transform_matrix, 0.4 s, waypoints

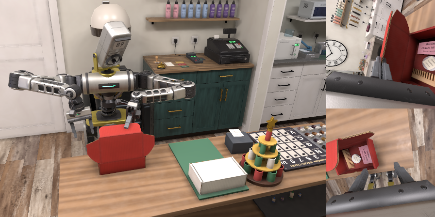R 414 -153 183, 17 14 -97, 2 -99 -14, 70. L 460 47 218, 86 -40 -32, -36 -1 -93, 2. Base. Camera 1635 -111 906, -86 25 -44, 26 97 3
right matrix: 0.985 0.017 0.172 0.414 -0.008 -0.990 0.143 -0.153 0.172 -0.143 -0.975 0.183; gripper: 0.070
left matrix: -0.365 -0.359 0.859 0.460 -0.918 -0.014 -0.396 0.047 0.154 -0.933 -0.325 0.218; gripper: 0.002
base: 0.000 0.000 0.000

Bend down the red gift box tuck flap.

right matrix: 0.985 0.016 0.172 0.415 -0.008 -0.990 0.143 -0.153 0.172 -0.142 -0.975 0.183
left matrix: -0.395 -0.075 0.916 0.456 -0.918 -0.002 -0.396 0.047 0.032 -0.997 -0.068 0.204; gripper: 0.000
